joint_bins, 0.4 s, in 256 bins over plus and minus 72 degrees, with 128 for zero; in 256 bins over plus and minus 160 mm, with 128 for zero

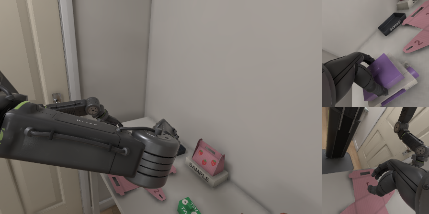R joints 70 32 -98 77 118 -65 -93, 464 -93 117, -1 1 -100, -58 82 1, 24, tips 13 21 104, 20 57 105, 5 58 105, -8 34 55, -18 32 50. L joints 12 25 -20 94 17 -62 19, 534 225 64, 0 0 -100, -100 6 0, 71, tips 13 3 104, 20 -81 105, 5 -81 105, -9 -34 55, -18 -32 50. Torso joints 891. Base. Camera 149 -573 639, 60 68 -42, 77 -63 9

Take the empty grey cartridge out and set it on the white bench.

131 118 122 111 134 114 105 81 127 121 130 129 132 129 128 131 130 128 128 130 128 128 129 128 128 128 128 128 128 128 172 129 113 123 128 137 127 128 137 126 128 128 126 128 128 127 128 128 128 128
